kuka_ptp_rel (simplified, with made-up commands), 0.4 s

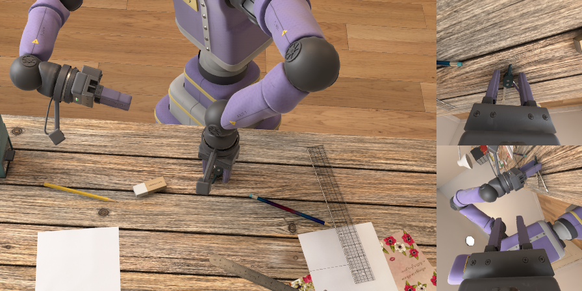R joints 72 14 -64 65 -44 85 -155, 350 80 159, -59 78 -20, -15 -35 -92, 24. L joints -37 130 2 133 75 -36 91, 257 241 15, 0 0 -100, 37 -93 0, 32. Torso joints 258. Camera 784 704 1123, -43 -38 -82, -73 69 6

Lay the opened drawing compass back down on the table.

L: PTP_REL {A1 -0.86, A2 0.01, A3 0.45, A4 -0.25, A5 -0.43, A6 0.07, A7 0.38}
L: GRIP(0.0)
